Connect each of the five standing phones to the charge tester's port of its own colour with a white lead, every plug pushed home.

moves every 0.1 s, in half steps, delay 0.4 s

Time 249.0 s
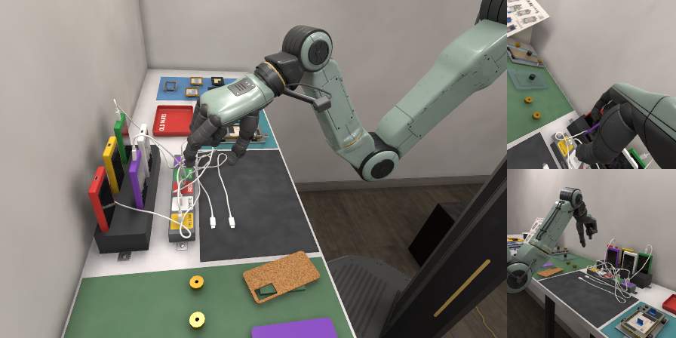C537 R490583364478597490416476452047t520511648i520601649m508552589r487549580e582599401

R522600521489512478500
R507588514496504492500
R499562507
R495534503
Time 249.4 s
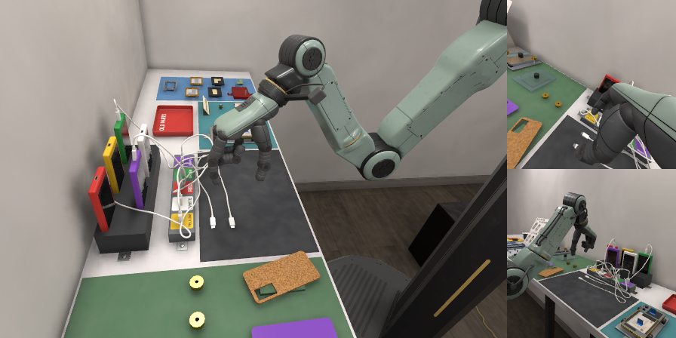C537 R503602370513595470402507480047t520511648i520601649m508552589r487549580e588603406

R496514502
hold
hold
hold
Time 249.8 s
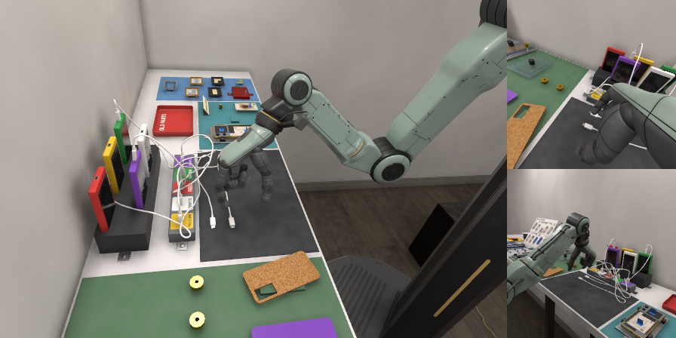C537 R504616371516593468402511481047t520511648i520601649m508552589r487549580e596606408

R502500501500498500500
R502504501500496500500
R502526501
R500546500
R500544500
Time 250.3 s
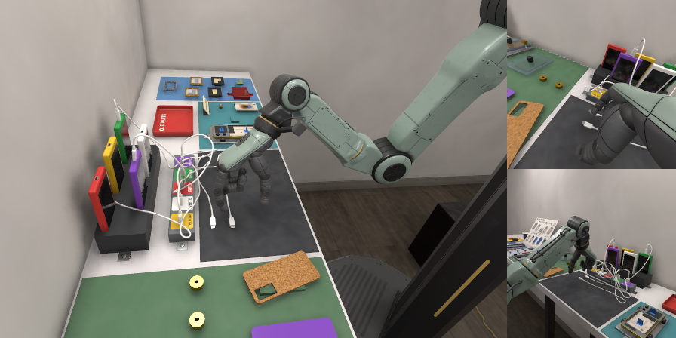C537 R503617372516593468402510481047t520511648i520601649m508552589r487549580e596606408

R502528501
R504514501
R512508502
R519502502
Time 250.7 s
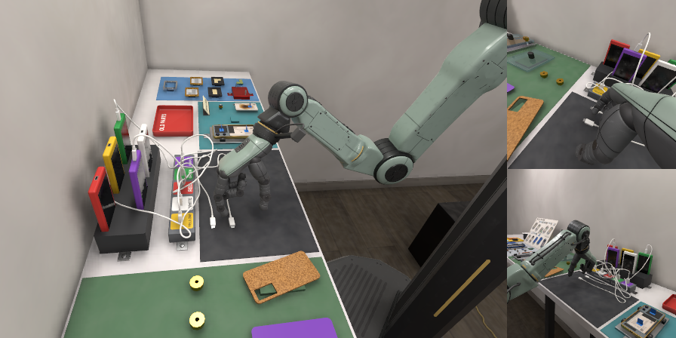C537 R503624372517593469403511479047t520511648i520601649m508552589r487549580e599607408

R525500505
R526500506
R527500504
R527500504
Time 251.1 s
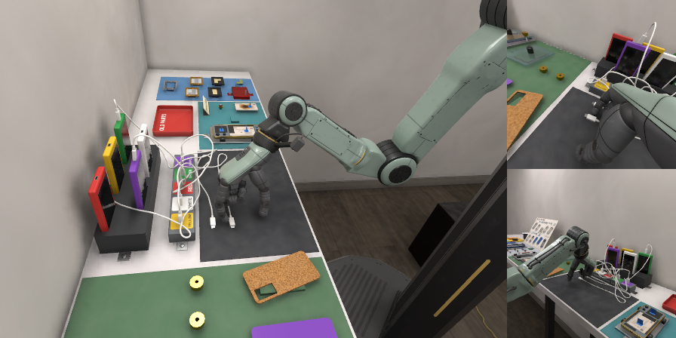C537 R505626372516593469403510480047t520511648i520601649m508552589r487549580e602608408

R527500504
R526500506
R525500505
R512496502
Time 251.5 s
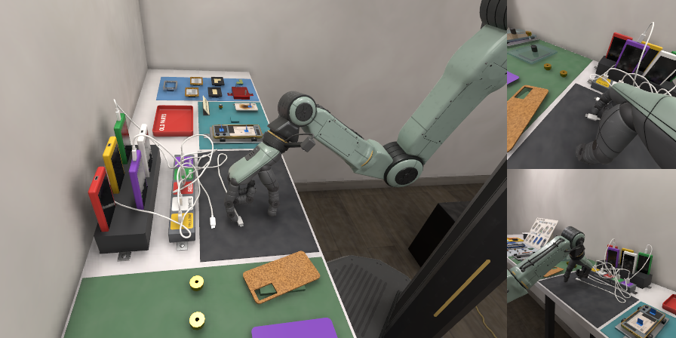C537 R511626373516594469403510480047t520511648i520601649m508552589r487549580e608610409

R496488499
R480474496
R464464494501502498500
R432468491500504500500
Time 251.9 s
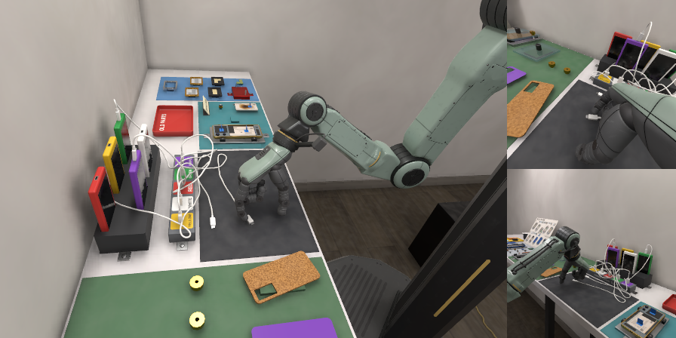C537 R516626374516594468403510480047t520511648i520601649m508552589r487549580e612611410

R406478488500504500500
R409494488500504500500
R431508490500504500500
R464522496
